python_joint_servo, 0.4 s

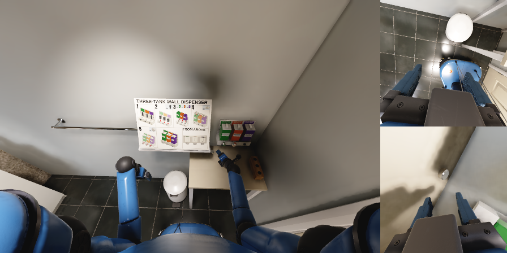R joints 4 2 77 27 -27 -155, 609 -210 74, 80 15 -58, 39 61 69, 54. L joints 17 -8 121 2 -107 -16, 382 300 166, 10 0 -99, 0 -100 0, 94. Torso joints 800. Base. Camera 109 2 926, 68 2 -74, 3 -100 0
right.servo_j([0.077, 0.028, 1.342, 0.469, -0.480, -2.702])
right.gripper.move(0.054)
left.servo_j([0.295, -0.144, 2.110, 0.033, -1.870, -0.285])
left.gripper.move(0.094)
torso.move(0.800)
base.move(0.000, 0.000, 0.000)

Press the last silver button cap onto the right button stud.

right.servo_j([-0.025, 0.066, 1.294, 0.098, -0.482, -2.588])
